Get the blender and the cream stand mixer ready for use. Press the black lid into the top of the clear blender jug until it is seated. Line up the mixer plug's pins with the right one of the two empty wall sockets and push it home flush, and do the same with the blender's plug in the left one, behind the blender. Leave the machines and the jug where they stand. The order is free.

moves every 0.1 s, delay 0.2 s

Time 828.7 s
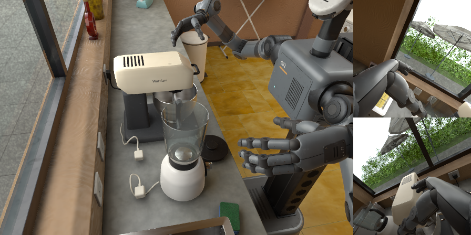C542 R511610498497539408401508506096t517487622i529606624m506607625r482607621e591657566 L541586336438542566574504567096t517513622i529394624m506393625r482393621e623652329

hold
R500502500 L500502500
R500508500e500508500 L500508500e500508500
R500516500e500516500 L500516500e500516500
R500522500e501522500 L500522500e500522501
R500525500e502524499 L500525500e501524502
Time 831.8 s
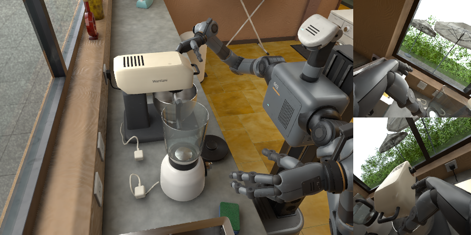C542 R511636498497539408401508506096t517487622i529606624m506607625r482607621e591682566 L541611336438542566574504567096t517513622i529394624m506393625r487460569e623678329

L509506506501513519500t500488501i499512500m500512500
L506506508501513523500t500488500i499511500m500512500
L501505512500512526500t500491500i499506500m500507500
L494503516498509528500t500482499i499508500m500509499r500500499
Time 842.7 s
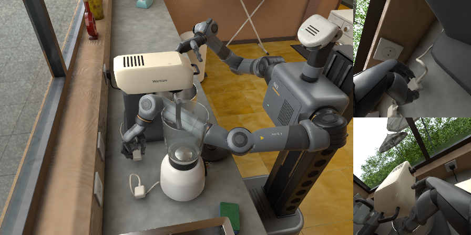C542 R511636498497539408401508506096t517487622i529606624m506607625r482607621e591682566 L459695415521592467597485520029t516474623i526428625m506428625r487460559e555662399

L500481495499495507500i497531488r500499498
L498486492500492509500
L495496492502490510500
L492504491503488511500
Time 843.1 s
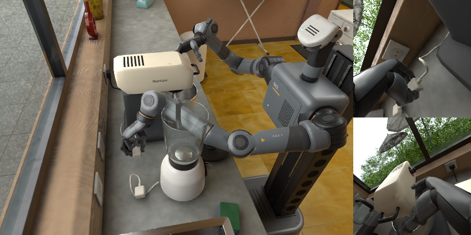C542 R511636498497539408401508506096t517487622i529606624m506607625r482607621e591682566 L459689413516593467597492523029t516474623i526428625m506428624r487458558e555662396

L491508491503486511500
L492507492502486511500
L492504494502486511500
L493501494502486511500
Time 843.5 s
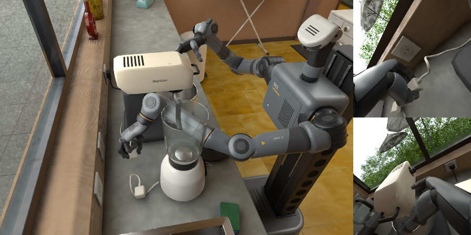C542 R511636498497539408401508506096t517487622i529606624m506607625r482607621e591682566 L456689410506596473591506541029t516474623i526429625m506428624r487458556e556665395

L493499494503486511500
L493498494504486512500
L493498494505486512500t510450471r500499500
L493499495506486512500
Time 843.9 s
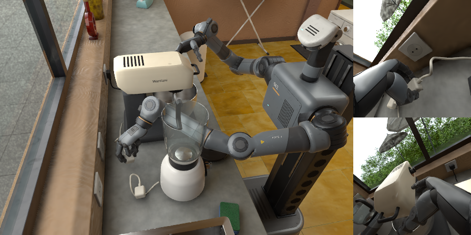C542 R511636499497539408401508506096t517487622i529606624m506607625r482607621e591682566 L452690407495597476578518559029t515474623i526429625m506428624r487458556e556665397

L493498496507486512500
L493498497508486513500
L493496498509486515500
L493495499510487515500
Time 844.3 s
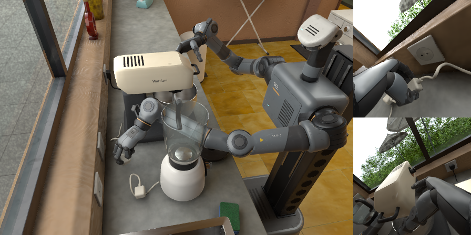C542 R511636499497539408401508506096t517487622i529606624m506607625r482607621e591682566 L448690406482597483560524576029t515474623i526429625m506428624r486457556e556665400

L493495499511488515500
L494494500512488515500
L495492501513489515500t511450472i498529489m500529487
L495492502513489515500
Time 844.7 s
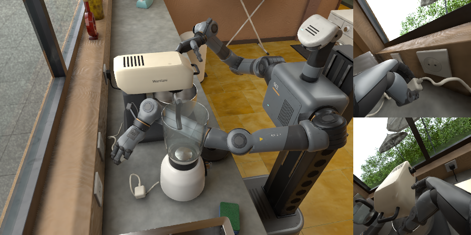C542 R511636499497539408401508506096t517487622i529606624m506607625r482607621e591682566 L444688405464593492538523590029t515475623i526429625m506428624r486457556e556665401

L497492503513489515500
L499493505512491514500
L499493504510492515500t512451473i498528489m500528487e502508493
L499494503509492516500
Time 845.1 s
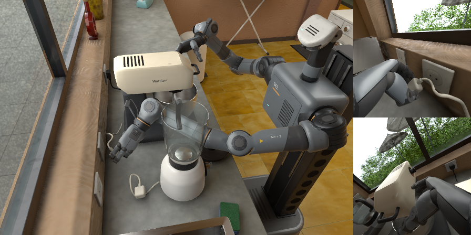C542 R511636499497539408401508506096t517487622i529606624m506607625r482607621e591682566 L441685407444583501518511598029t515475623i526430625m506428624r486457556e556667401

L499496503508493516500
L498496504506495516500
L499497504503496515500
L500497504502497515500
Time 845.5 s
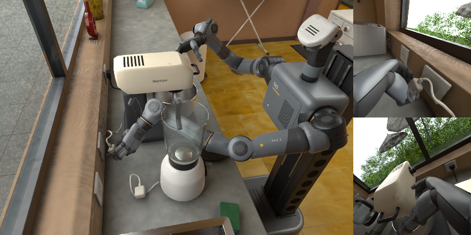C542 R511636499497539408401508506096t517487622i529606624m506607625r482607621e591682566 L440682409426567504506500600029t516475623i526429625m506429624r486457556e558671399

L500498505502499513500
L500499505502500511500
L501499505502500510500
L502499505502500508500
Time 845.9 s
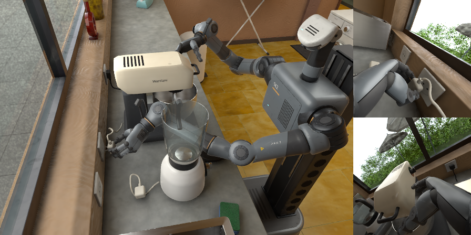C542 R511636499497539408401508506096t517487622i529606624m506607625r482607621e591682566 L439681411413550503502498600029t516475623i526429625m506429624r486457556e560676398

L501500502501500505500
hold
hold
hold
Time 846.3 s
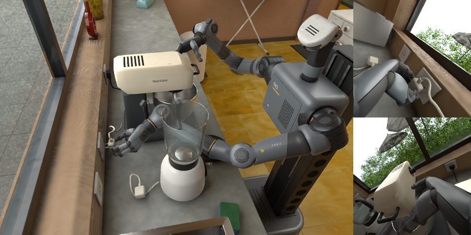C542 R511636499497539408401508506096t517487622i529606624m506607625r482607621e591682566 L439680413408540504502496600029t517475623i526429625m506429624r486457556e561678397

L501498499502499500500
L500498497504498501500
L498499497503498502500
L497500497501499502500
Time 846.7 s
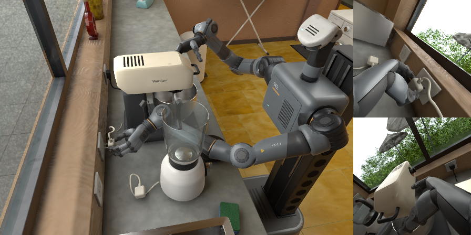C542 R511636499497539408401508506096t517487622i529606624m506607625r482607621e591682566 L439680413408539503501495600029t517475623i526429625m506429624r486457556e561678397

L496499498
L495499498500499501500
L495499499500498501500
L496499499i498528490m500526488
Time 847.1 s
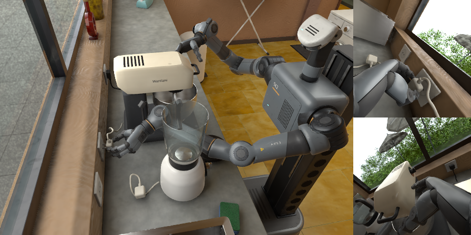C542 R511636499497539408401508506096t517487622i529606624m506607625r482607621e591682566 L437680412407537503500493600029t517475623i526429625m506429624r486457556e560677398

L496499499502499502500
L495499498503499502500
L495499498502498502500
L494500498502498502500
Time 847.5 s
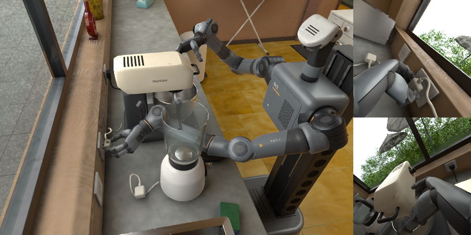C542 R511636499497539408401508506096t517487622i529606624m506607625r482607621e591682566 L435680412407536501498492600029t516475623i526429625m506429624r486457556e559674401

L494500498502499502500
L494499498502499502500
L492499497
L491499497
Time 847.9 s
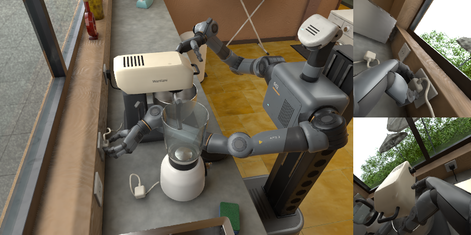C542 R511636499497538408401508506096t517487622i529606624m506607625r482607621e591682566 L434680412406534500496490599029t515475623i526430625m506429624r486457556e559672404

L491499497
L490499497t509450474i498526490e496487507
L488498496t509449473i498527490
L485498495t510448471m500526488
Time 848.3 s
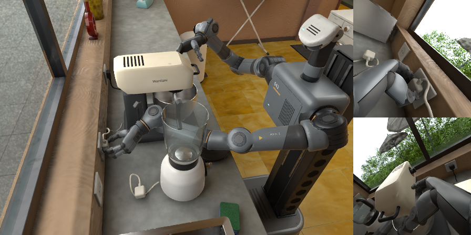C542 R512635499497538408400508506096t517487622i529606624m506607625r482607621e591682566 L432681412406533499495490599029t514476623i526431624m506430623r486457556e558669407

L484498495
L496504500500500500500
L494506500500500499500
L492505499
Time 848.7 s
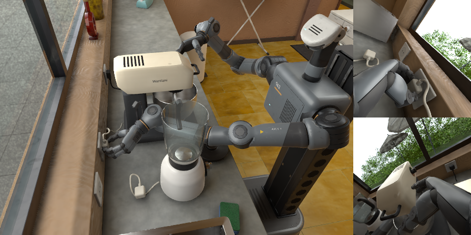C542 R513635499497538408400507506096t517487622i529606624m506607625r482607621e591682566 L432680412406534498494488599029t512477623i525432624m506430623r486457556e558666410

L493505498
hold
L493505499
R495502498 L493505498t505470490i499514496m500514495
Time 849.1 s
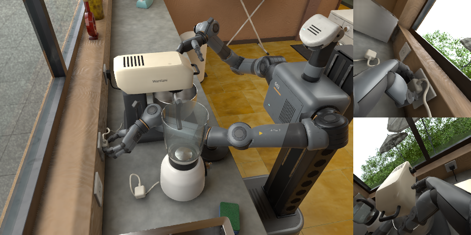C542 R512635499497538408400508506096t517487622i529606623m506607625r482607621e591682566 L432681412406534497493488599029t513476623i526431624m506430623r486457556e557666410

L494505498t500499500i500501500m500501500
L495505499t500501500i500499500m500499500
L496505500t500501500i500498500m500499500
L498505500t500500499i500497500m500498500
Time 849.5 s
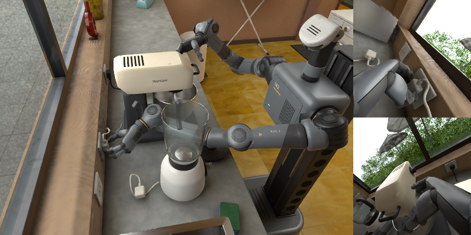C542 R512635499497538408400508506096t517487622i529606623m506607625r482607621e591682566 L432681412406534498493488599032t512479623i526431624m506429623r486457556e557667409

Lt500501499i500496500m500497500
L500504500t502509500i501489501m500490501r500502504
R499500500 L501504501t503510501i501485501m500489501r500503506
L502503501500501499500t503506501i501485501m500493501r500503507
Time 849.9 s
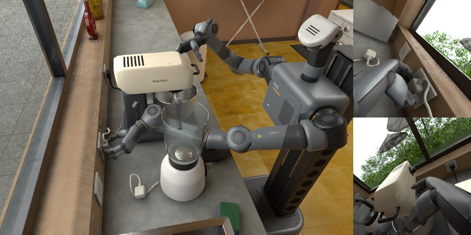C542 R511636498497539408401508506096t517487622i529606623m506607625r482607621e591682566 L432681412406534498493488599036t513480622i526429623m506426623r486457556e558668408

L504501501t502501501i501487501m500500501r500501506e500505489
L505497500499503497500m500503500r500500504e499505483
L504490497499505493500t501498500i500503500e499502480
R501499500 L504479496499507491500i499508500r500500501e498498479
